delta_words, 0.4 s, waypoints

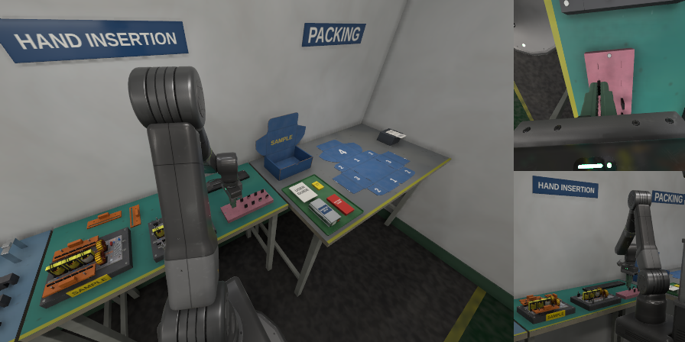R -106 615 543, 0 100 0, -51 0 86, 4. Base. Camera 701, 0 62 78, 100 0 0

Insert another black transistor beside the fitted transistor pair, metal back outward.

R left 120 up 38 near 76 tipaway 0 close 3 B500500500
